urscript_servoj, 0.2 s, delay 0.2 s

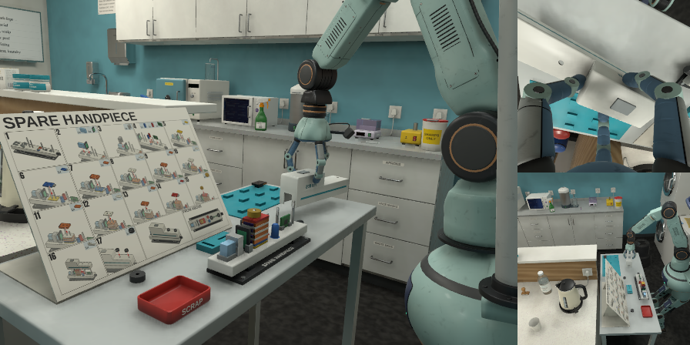R joints 20 13 117 4 42 -102, 378 -139 98, 0 0 -100, 18 98 0, 56, tips 0 -34 146, 33 18 146, -31 18 146. Torso joints 278. Base. Camera -75 800 327, 53 -82 -22, -83 -55 4
servoj([0.3455, 0.2223, 2.0500, 0.0648, 0.7406, -1.7846])
rq_move(155)
set_thumb([0.000, -0.034, 0.146])
set_index([0.033, 0.018, 0.146])
set_middle([-0.031, 0.018, 0.146])
set_torso([0.278])
set_base([0.000, 0.000, 0.0000])

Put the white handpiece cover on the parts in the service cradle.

servoj([0.2500, 0.1006, 2.0668, 0.0332, 0.8437, -1.6843])
rq_move(182)
set_thumb([0.000, -0.015, 0.138])
set_index([0.005, 0.003, 0.134])
set_middle([-0.004, 0.004, 0.134])
